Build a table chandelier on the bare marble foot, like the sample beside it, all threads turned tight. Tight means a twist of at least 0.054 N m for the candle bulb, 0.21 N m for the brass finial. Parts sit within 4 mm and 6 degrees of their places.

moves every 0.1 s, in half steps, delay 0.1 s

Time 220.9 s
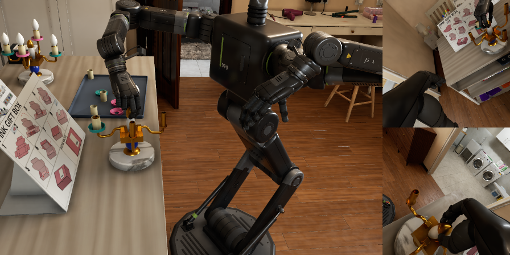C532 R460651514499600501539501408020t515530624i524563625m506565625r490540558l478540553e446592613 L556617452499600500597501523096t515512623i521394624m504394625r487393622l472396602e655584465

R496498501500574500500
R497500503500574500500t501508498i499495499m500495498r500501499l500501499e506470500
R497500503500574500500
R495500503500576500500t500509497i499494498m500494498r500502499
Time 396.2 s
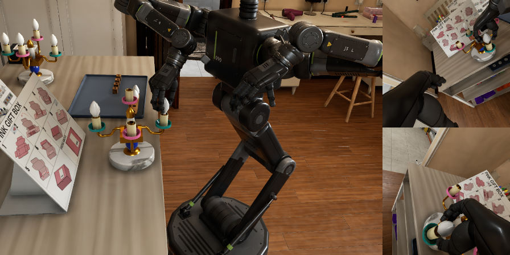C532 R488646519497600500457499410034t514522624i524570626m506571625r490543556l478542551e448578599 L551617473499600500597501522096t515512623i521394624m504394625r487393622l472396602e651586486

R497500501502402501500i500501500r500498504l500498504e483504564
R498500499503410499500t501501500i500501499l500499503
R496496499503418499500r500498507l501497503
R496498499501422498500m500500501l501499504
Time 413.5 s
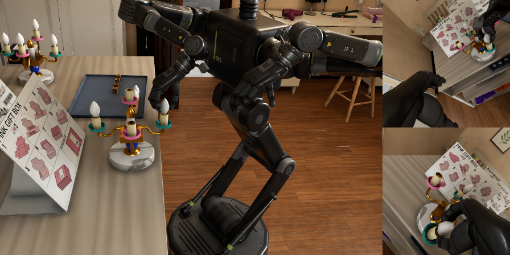C532 R488647519496600499411497455029t516524624i524568625m506569626r490543556l478542551e454582582 L551617473499600500597501522096t515512623i521394624m504394625r487393622l472396602e650586486

R497500501504412499500t500498500i500502500m500502500e460502577
R497500503504394501500
R497498503502390501500t499499500i500501500r500500503l501498502
R497498501503394499500i500501500m500501499r500499504l500499503e469516589
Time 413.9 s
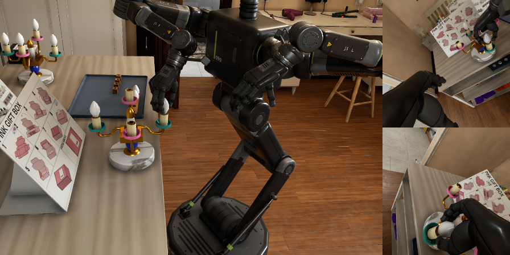C532 R488647519496600501457499410033t516523624i524570625m506571626r490542557l478541552e447584599 L551617473499600500597501522096t515512623i521394624m504394625r487393622l472396602e651586486

R497498501503398499500m500500499r500498507l501498506e483498570
R498498499501406498500r500499504
R496496499501416498500r500501503l500500503
R496498499501420498500r500500502l500500502
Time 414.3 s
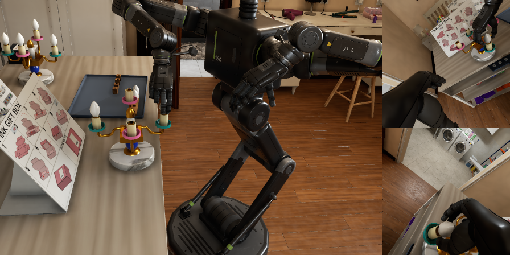C532 R488647519496600500520501402034t515522624i524571625m506571625r490541563l479539557e444585609 L552617473499600500597501522096t515512623i521394624m504394625r487393622l472396602e651586486

R496498499502420501500r500500502e490550499
R498498499502418501500e489586484
R497500501502414501500r500499501l501500501e494604466
R497500501503404499500r500499501 Le500500500
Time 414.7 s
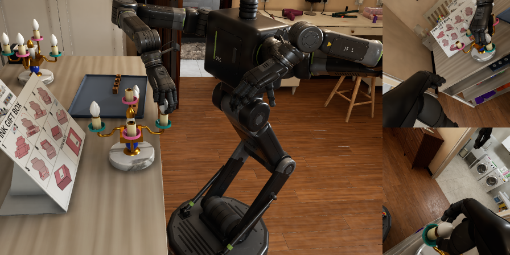C532 R488647519496600500569502427034t515522624i524571625m506571625r490541565l478539559e442599607 L551617473499600500597501523096t515512623i521394624m504394625r487393622l472396602e650587486

R497500501504394499500
R500494500502390501500r500500501
R499504502502400501500
R499500502502438501500
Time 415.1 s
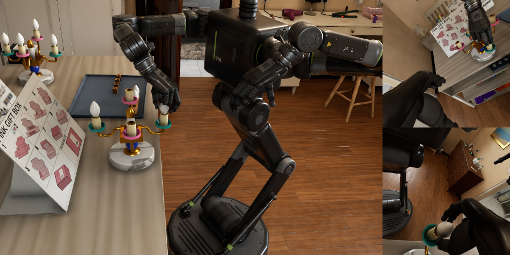C532 R488647519497600499599503490034t515522625i524571625m506571625r490540566l479539559e446606592 L551617473499600500597501523096t515512623i521394624m504394625r487393622l472396602e651586486

hold
hold
R497498503
hold
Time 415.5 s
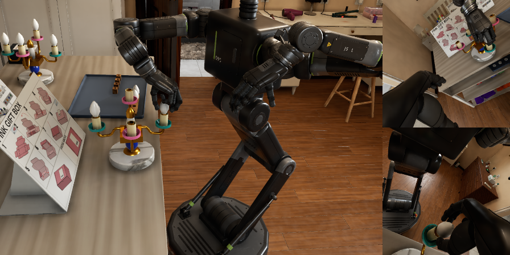C532 R488647519497600500600503501034t515522625i524571625m506571625r490540566l479539559e447606590 L551617473499600500597501522096t515512623i521394624m504394625r487393622l472396602e650586486

hold
hold
R498498499
hold
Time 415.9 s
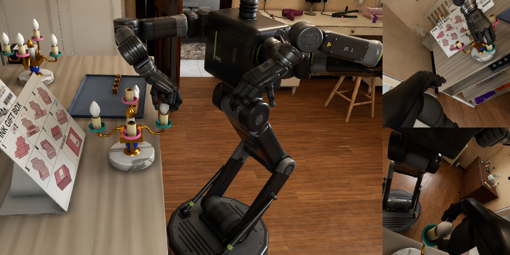C532 R488647519497600500600503500034t515522624i524571625m506571625r490540566l479539559e447606589 L551617473499600500597501522096t515512623i521394624m504394625r487393622l472396602e651586486

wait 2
Rt500504500i500496500m500497500
Rt500506500i500495500m500495500
Ri500495500
Rt500500499i500495500m500495500
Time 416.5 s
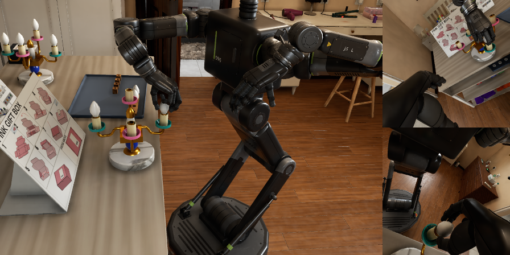C532 R488647519497600500600503500028t515524625i524567626m506568625r490540566l479539559e447606589 L551617473499600500597501522096t515512623i521394624m504394625r487393622l472396602e650586486

Rt500499500i500499500m500495500
Rt500508498i499497499m500498499
Rt501517496i499494498m500497498r500500497l500500498
Rt502521495i499492498m500495498
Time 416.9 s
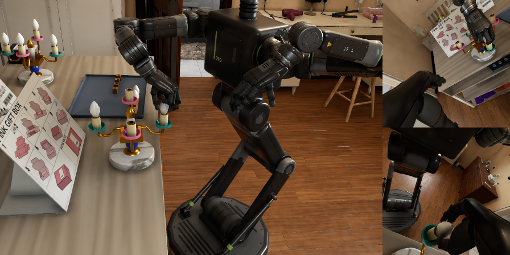C532 R488647519496600500600504500026t515525624i524566625m506566625r490540565l479539559e447606589 L551617473499600500597501522096t515512623i521394624m504394625r487393622l472396602e650586486

R499500502498512499500t502517496i499493498m500495498r500500497l501500497
R499500502498544499500r500500497
R499498502498578499500i499492498m500494498l501501498e476490566
R499498504496594499500r500500497l500500498
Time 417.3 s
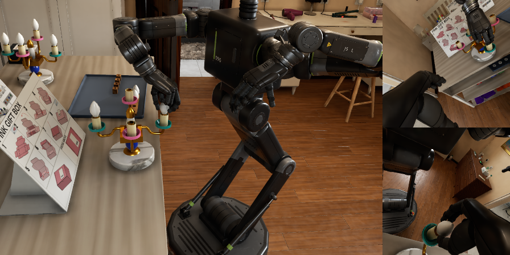C532 R488647519496600500596503473025t515526624i524566625m506566625r490540562l479540556e445606596 L551617473499600500597501522096t515512623i521394624m504394625r487393622l472396602e650586486

R499498504496598501500t502517496i499491498l500500498
R499500502496596501500t502519495i498490497m499492497r500501497l500500498
R499500502496594499500t503521494l500501498e493450546
R499500502496592499500r500501497l500501498
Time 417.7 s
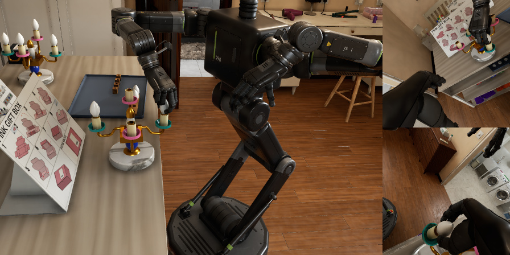C532 R488647519496600500560502420025t515526624i524566625m506566625r490541559l479540553e442599608 L551617473499600500597501522096t515512623i521394624m504394625r487393622l472396602e651586486

R499498502496588499500m500492497l500501498e499470515
R499500502496588499500t503520494i498489497r500501498
R499500502496588499500
R500498500498578499500
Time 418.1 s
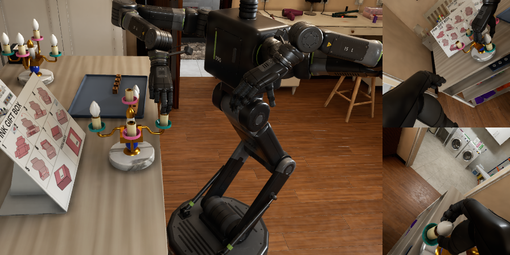C532 R488647519496600499504499400025t514527624i524566625m506566625r490542556l478541551e442594609 L551617473499600500597501522096t515512623i521394624m504394625r487393622l472396602e651586486

R500498500498558499500
R500498500500542500500
R499498502500536500500
R499498502500536500500
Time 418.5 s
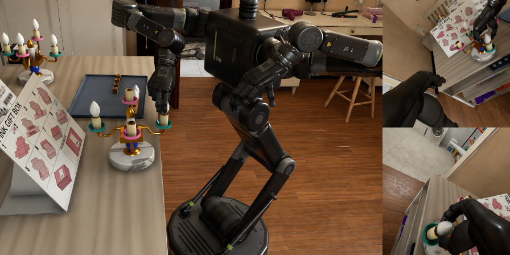C532 R488647519497600499471498404025t514527624i524566625m506566625r490542556l478541551e444593603 L551617473499600500597501522096t515512623i521394624m504394625r487393622l472396602e651586486

R499498502500536500500
R499500502500536500500e511488466
R499500502500536500500
R499500502500536500500
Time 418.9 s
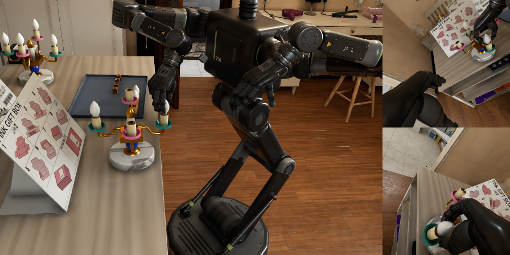C532 R488647519497600499449497414025t513527624i524566625m506566625r490542556l478541551e445592597 L551617473499600500597501522096t515512623i521394624m504394625r487393622l472396602e651586486

R499498502500536500500
R499498502500536500500
R499498502500534500500t506520494m499491496r499501500l500501500
R499500502500526500500
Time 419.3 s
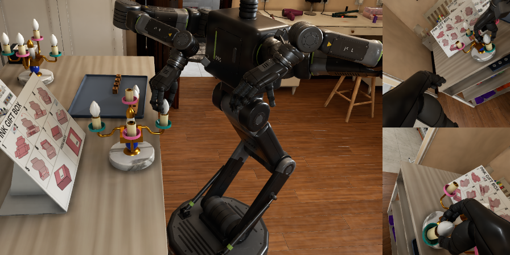C532 R488647519496600499430497429024t513527624i524566625m506567625r490542556l478541551e448591590 L551617473499600500597501522096t515512623i521394624m504394625r487393622l472396602e651586486

hold
hold
Rt507519495m500491497
Rt503509498i499495499m500496499
Rt500499500i500501500m500501500
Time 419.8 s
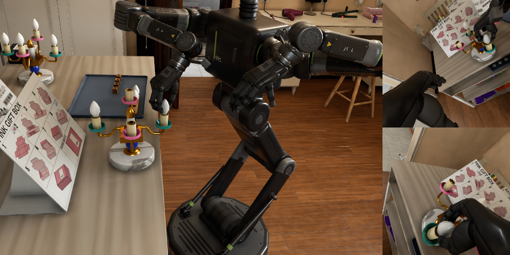C532 R488647519496600499426497433025t513527624i524566625m505566625r489543556l478542551e449592589 L551617473499600500597501522096t515512623i521394624m504394625r487393622l472396602e651586486

hold
Rt500499500i500502500m500501500
Rt501498500i500502500m500502500
Rt501497500i500503500m500503500
R497498501t502491500i500508500m500510500r500499504l500499501
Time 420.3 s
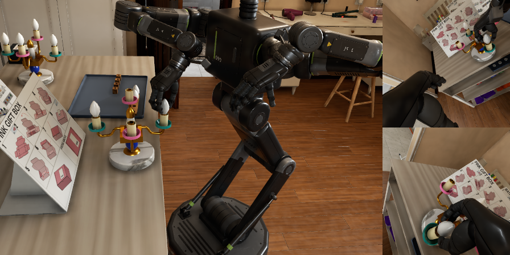C532 R488647519496600499426497433030t513524624i524569626m505569625r489543556l478542551e449592589 L551617473499600500597501522096t515512623i521394624m504394625r487393622l472396602e651586486

Rt502489500i500511500m500511500l501497503
Rm501508500r501497504l501497505
Rt501496500r500499505l501499505
Rr500499505l500500504
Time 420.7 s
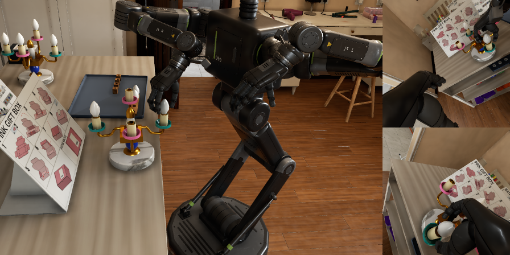C532 R488647519496600499426497433051t515514624i524580626m506580625r490540561l478539555e449591589 L551617473499600500597501522096t515512623i521394624m504394625r487393622l472396602e651586486

Rr500501503
Rr500500502l500500502
hold
R497492501r500500501l501500501
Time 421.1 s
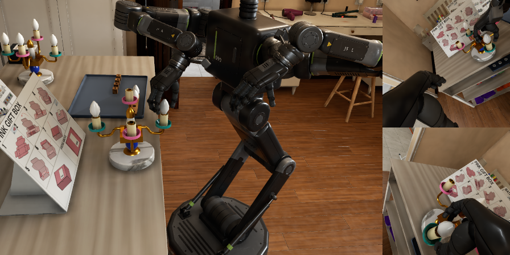C532 R488647519496600499426497433052t515513624i524580626m506580625r490540565l478539559e449591589 L551617473499600500597501522096t515512623i521394624m504394625r487393622l472396602e651586486

R497480501r500500501
R491464503500498500500
R480450508501494498500
R454444518501486498500e481474565
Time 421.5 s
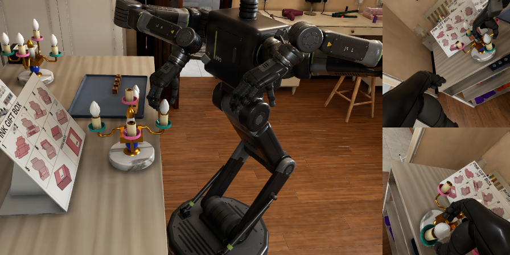C532 R486641519496600499427497432052t515513624i524580626m506580625r490540566l479539559e448589592 L552617473499600500597501522096t515512623i521394624m504394625r487393622l472396602e651586486

R426448532501476498500e473480601
R405462544500466500500
R396476554500460500500
R398492559501458498500
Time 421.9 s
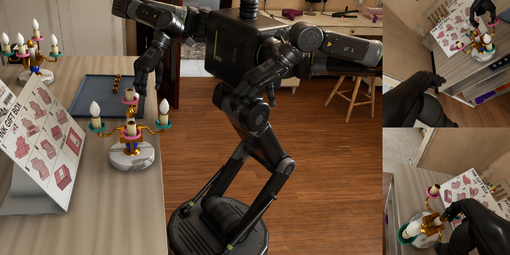C532 R470633527497600499442498418052t515513624i524580626m506580625r490540566l479539559e442588615 L551617473499600500597501522096t515512623i521394624m504394625r487393622l472396602e650586486

R404500561501458498500
R416508563501458498500
R424514565500458500500
R431516568500458500500
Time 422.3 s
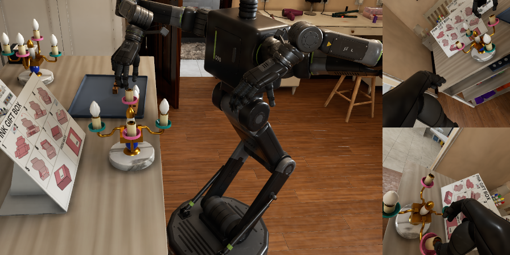C532 R453634539499600499468499405052t515513624i524580626m506580625r490540566l479539559e443596640 L551617473499600500597501522096t515512623i521394624m504394625r487393622l472396602e651586486

R438520572500458500500
R448524575500458500500e524522580
R455526580500458500500
R462528582500458500500
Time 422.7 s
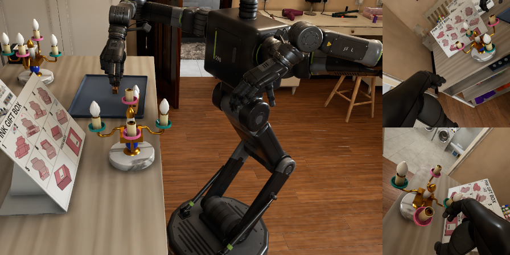C532 R442639554499600499496499400052t515513624i524580626m506580625r490540566l479539559e448601656 L551617473499600500597501522096t515512623i521394624m504394625r487393622l472396602e651586486

R472532585503458499500
R481536589503458499500
R489538591502458501500
R496538594500456500500
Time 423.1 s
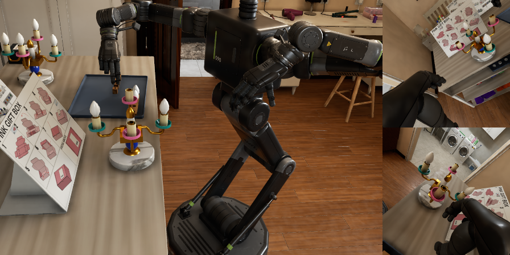C532 R438646572500600499524499403052t515513624i524580626m506580625r490540566l479539559e454605667 L551617473499600500597501522096t515512623i521394624m504394625r487393622l472396602e651586486

R504542596502456501500
R511546601502458501500
R519548601502458501500
R527552602503460499500
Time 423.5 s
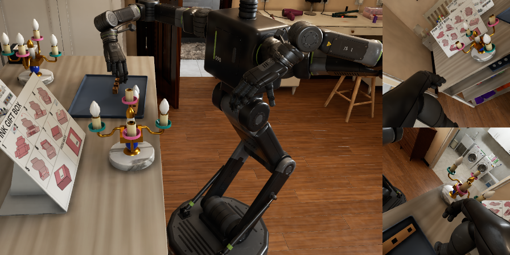C532 R440655592500600499551500414052t515513624i524580626m506580625r490540566l479539559e462607678 L551617473499600500597501522096t515512623i521394624m504394625r487393622l472396602e651586486

R532556599503460499500
R535558592503464499500
R536562583500468500500
R528558562500478500500
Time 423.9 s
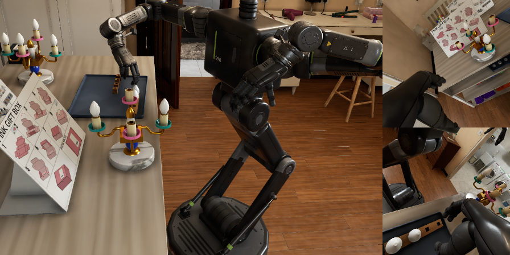C532 R448666611500600500570500429052t515513624i524580626m506580625r490540566l479539559e471606686 L551617473499600500597501522096t515512623i521394624m504394625r487393622l472396602e651586486

R518552540502486501500
R509534518503492499500
R501516504
hold
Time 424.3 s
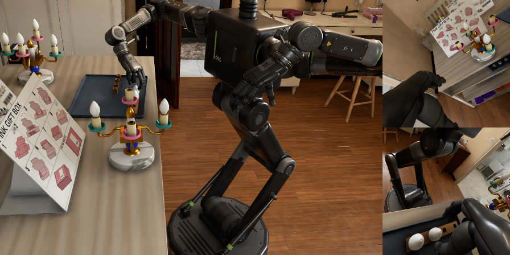C532 R450674616500600501575500434052t515513624i524580626m506580625r490540566l479539559e473606688 L551617473499600500597501522096t515512623i521394624m504394625r487393622l472396602e650586485

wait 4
R499498497
hold
hold
R499502497
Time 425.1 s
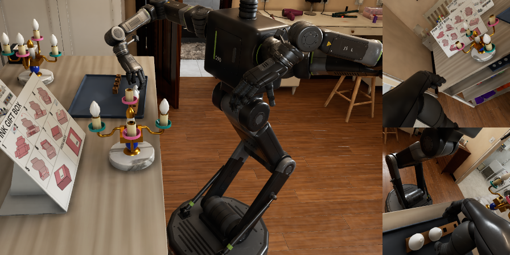C532 R450674616500600501575500434052t515513624i524580626m506580625r490540566l479539559e473606687 L551617473499600500597501522096t515512623i521394624m504394625r487393622l472396602e650586486

R497518495499500502500
R496536494
R496550494
R497554497498500499500
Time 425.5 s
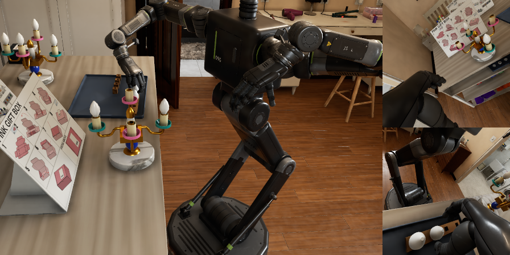C532 R450680615500600501575501434052t515513624i524580626m506580625r490540566l479539559e472607686 L551617473499600500597501522096t515512623i521394624m504394625r487393622l472396602e650586486

R499546497
R501534498
R499516497
hold
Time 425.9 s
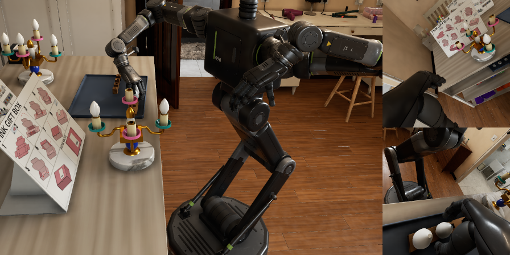C532 R450687615500600500575500434052t515513624i524580626m506580625r490540566l479539559e470609685 L551617473499600500597501522096t515512623i521394624m504394625r487393622l472396602e650586486

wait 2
Rt500506500i500494500m500495500
Rt500511500i500489500m500489500
Rt500512500i500488500m500488500
Rt500511500i500488500m500488500
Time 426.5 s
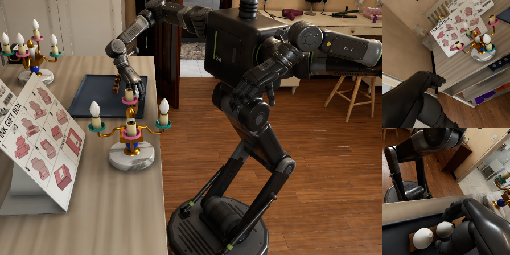C532 R450687615500600500575500434037t515520624i524573626m506573625r490540566l479539559e470609685 L551617473499600500597501522096t515512623i521394624m504394625r487393622l472396602e650586486

Rt500505500i500494500m500495500
Rt500499500i500499500m500499500
Rt501505499i499498499m500499499r500500499
Rt501510497i499496498m500497498r500500497l500500497
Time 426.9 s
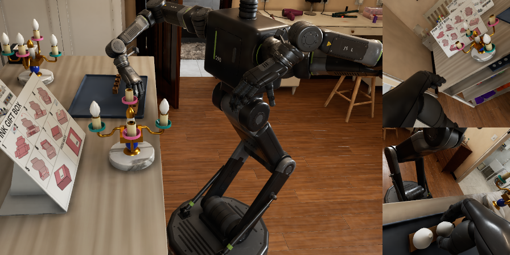C532 R450687615500600500575500434028t515524625i524567626m506567626r490540566l479539559e470609685 L551617473499600500597501522096t515512623i521394624m504394625r487393622l472396602e650586486

Rt501513496i499494498m500495498
Rt501512497r500500497l501500497
R500492500t501512497i499492498m499494498r500500497l501501498
R498476499l501501498
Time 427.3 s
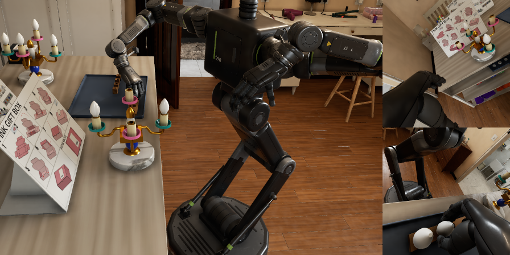C532 R450687615500600500575500434026t515526624i524567625m507567625r490540563l479539556e470609685 L551617473499600500597501522096t515512623i521394624m504394625r487393622l472396602e650586486

R499460489500498500500r500500497l500500498
R500448475500494500500l500500498
R503436453500486500500r500501497l500500498
R503426434500480500500e462498468
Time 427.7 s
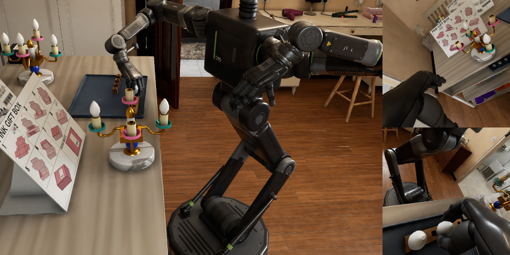C532 R450679613500600499577500436025t515526624i524566625m506566625r490540559l479540554e469608684 L551617474499600500597501522096t515512623i521394624m504394625r487393622l472396602e650586486

R504422417500478500500r500501498l500501498
R504422411500476500500
R506424407500474500500r500501498
R506426407500474500500
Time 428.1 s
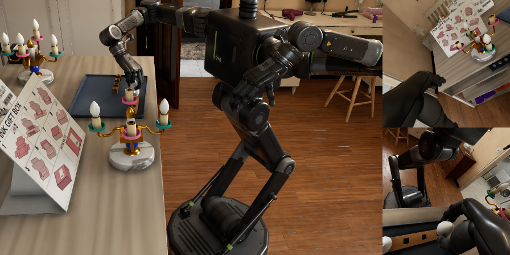C532 R451664596499600499586500449025t515526624i524566625m506566625r490541557l478541552e458608673 L551617473499600500597501522096t515512623i521394624m504394625r487393622l472396602e650586485

R506428405498474499500
R504430404498474499500r499501499
R504430404498474499500e450478397
R504432404497474501500e457472393
